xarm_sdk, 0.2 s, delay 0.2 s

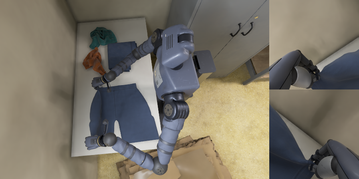R 565 -89 880, 20 0 -98, 98 0 20, 1, tips 14 36 125, 22 52 126, 2 51 127, -13 47 122, -28 49 110. L 576 316 1000, 21 0 -98, -98 -1 -21, 0, tips 17 -38 124, 21 -52 126, 4 -48 126, -12 -47 122, -28 -49 110. Base. Camera 284 362 2025, -2 -33 -94, -99 11 -2
right.set_servo_cartesian([564.9, -88.9, 879.6, 168.2, 0.0, 89.9])
right.set_gripper_position(10)
right.move_thumb(14.3, 35.7, 124.6)
right.move_index(21.9, 52.3, 126.3)
right.move_middle(1.9, 51.4, 127.1)
right.move_ring(-12.5, 47.1, 122.2)
right.move_little(-27.9, 49.1, 109.6)
left.set_servo_cartesian([575.5, 315.6, 1000.4, -167.8, -0.1, -89.6])
left.set_gripper_position(0)
left.move_thumb(16.7, -38.3, 124.2)
left.move_index(21.3, -51.6, 126.0)
left.move_middle(4.0, -47.5, 125.7)
left.move_ring(-12.4, -46.8, 121.9)
left.move_little(-28.0, -49.2, 109.7)
base.move(0.0, 0.0, 0.0)

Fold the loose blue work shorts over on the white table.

right.set_servo_cartesian([558.8, -88.9, 884.2, 166.1, -0.1, 90.0])
right.set_gripper_position(0)
right.move_thumb(21.5, 80.3, 98.5)
right.move_index(17.7, 23.9, 111.1)
right.move_middle(5.7, 35.3, 118.1)
right.move_ring(-12.4, 46.7, 122.0)
right.move_little(-27.8, 49.0, 109.6)
left.set_servo_cartesian([551.7, 314.6, 1013.5, -165.8, 0.1, -90.1])
left.move_thumb(21.8, -79.7, 99.0)
left.move_index(18.3, -25.0, 112.5)
left.move_middle(5.6, -35.2, 117.5)
left.move_little(-27.9, -50.0, 109.6)
